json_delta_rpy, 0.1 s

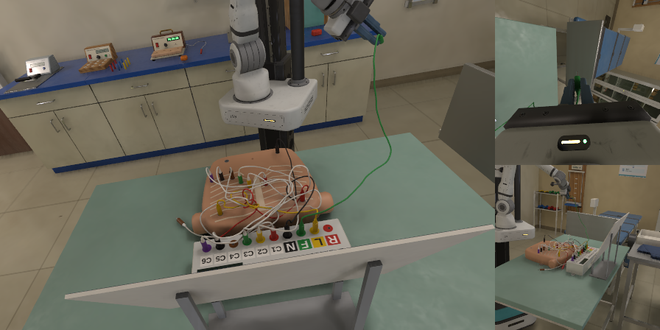R 241 445 1170, -39 64 -66, -48 47 74, 11. Base. Camera 992 486 1374, -67 -41 -62, -42 90 -14

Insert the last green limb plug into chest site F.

{"arm": {"position": {"x": 9.6, "y": -23.7, "z": 2.9}, "rotation": {"roll": 1.9, "pitch": -4.4, "yaw": 0.1}, "grip": 0.00}}
